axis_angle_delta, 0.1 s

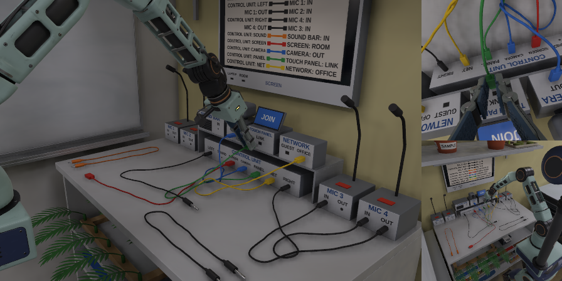R 729 36 959, 57 0 -82, 0 100 -1, 14. Base. Camera -4 -707 1309, 59 74 -32, 78 -62 0

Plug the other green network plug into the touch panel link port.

position: 0.1 -0.1 0.1; rotation: 0.11 -0.99 0.00 0.7; gripper: 0.0
base: 0.0 0.0 0.0
